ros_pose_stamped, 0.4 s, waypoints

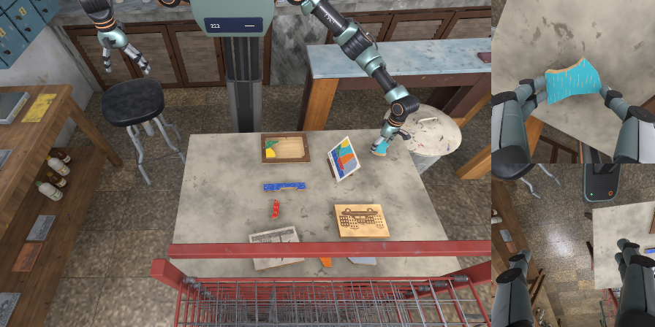R 368 -363 425, 0 0 -100, 0 100 0, 126, tips 0 -75 146, 12 74 147, -12 74 147. L 377 659 40, 0 0 -100, 65 -76 0, 79, tips 0 50 146, 12 -47 146, -12 -46 146. Base. Camera 1126 145 968, -55 -8 -83, -7 100 -5
right_pose: {position: {x: 0.3681, y: -0.3631, z: 0.4255}, orientation: {x: 0.000, y: -1.000, z: 0.000, w: 0.001}}
right_gripper: {position: 0.1261}
right_thumb: {thumb_x: 0.0000, thumb_y: -0.0749, thumb_z: 0.1456}
right_index: {index_x: 0.0115, index_y: 0.0736, index_z: 0.1467}
right_middle: {middle_x: -0.0115, middle_y: 0.0736, middle_z: 0.1467}
left_pose: {position: {x: 0.3770, y: 0.6591, z: 0.0402}, orientation: {x: -0.938, y: -0.346, z: 0.002, w: 0.000}}
left_gripper: {position: 0.0790}
left_thumb: {thumb_x: 0.0000, thumb_y: 0.0495, thumb_z: 0.1456}
left_index: {index_x: 0.0115, index_y: -0.0467, index_z: 0.1464}
left_middle: {middle_x: -0.0115, middle_y: -0.0465, middle_z: 0.1465}
base: {forward: 0.0000, left: 0.0000, turn_left: 0.000}

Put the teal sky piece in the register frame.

right_pose: {position: {x: 0.3674, y: -0.3629, z: 0.4257}, orientation: {x: 0.000, y: -1.000, z: -0.001, w: 0.000}}
left_pose: {position: {x: 0.3629, y: 0.5946, z: 0.1466}, orientation: {x: -0.988, y: -0.142, z: 0.039, w: -0.036}}
left_gripper: {position: 0.0640}
left_thumb: {thumb_x: 0.0000, thumb_y: 0.0410, thumb_z: 0.1456}
left_index: {index_x: 0.0115, index_y: -0.0404, index_z: 0.1464}
left_middle: {middle_x: -0.0115, middle_y: -0.0398, middle_z: 0.1464}
base: {forward: 0.0000, left: -0.0001, turn_left: 0.000}
